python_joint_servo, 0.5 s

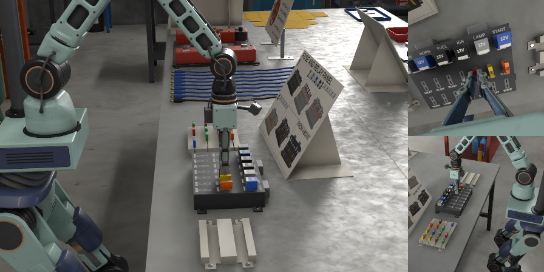R joints 7 32 0 111 0 37 -7, 480 -55 873, -1 0 -100, 0 -100 0, 8. Torso joints 351. Base. Camera 387 -1618 1558, 2 93 -36, 100 -4 -3
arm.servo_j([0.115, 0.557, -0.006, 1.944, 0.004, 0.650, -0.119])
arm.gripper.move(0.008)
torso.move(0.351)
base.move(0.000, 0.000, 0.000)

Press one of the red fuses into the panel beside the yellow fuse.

arm.servo_j([0.113, 0.556, -0.006, 1.942, 0.004, 0.652, -0.117])
arm.gripper.move(0.022)
